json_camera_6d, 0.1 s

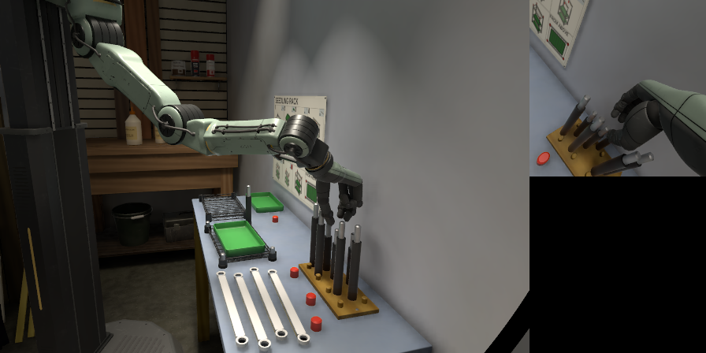R 182 99 851, 10 95 31, 82 -25 52, 26, tips 20 34 149, 31 79 150, 9 78 150, -13 48 80. Base. Camera 476, 2 -97 -23
{"arm": {"position": [0.182, 0.099, 0.851], "rotation": [-0.567, -0.201, 0.799, 0.818, -0.252, 0.517], "gripper": 0.026, "thumb": [0.020, 0.034, 0.149], "index": [0.031, 0.079, 0.150], "middle": [0.009, 0.078, 0.150], "ring": [-0.013, 0.048, 0.080]}, "base": [0.000, 0.000, 0.000]}

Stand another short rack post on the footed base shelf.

{"arm": {"position": [0.184, 0.103, 0.856], "rotation": [-0.578, -0.198, 0.791, 0.810, -0.253, 0.529], "gripper": 0.026, "thumb": [0.019, 0.034, 0.149], "index": [0.031, 0.078, 0.150], "middle": [0.009, 0.078, 0.150], "ring": [-0.013, 0.049, 0.080]}, "base": [0.000, 0.000, 0.000]}
